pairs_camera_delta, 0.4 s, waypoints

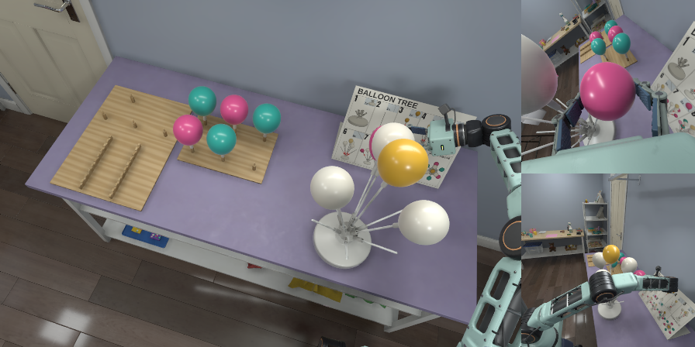R 382 -90 1112, -86 8 51, 34 -65 67, 99. Base. Camera 1225, 5 -49 -87

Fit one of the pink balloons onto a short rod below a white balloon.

position x=-7 y=+21 z=+9 rotation rx=-0.1 ry=+0.0 rz=-0.1 grip=-5 | base forward=+0 left=+0 turn_left=+0.0
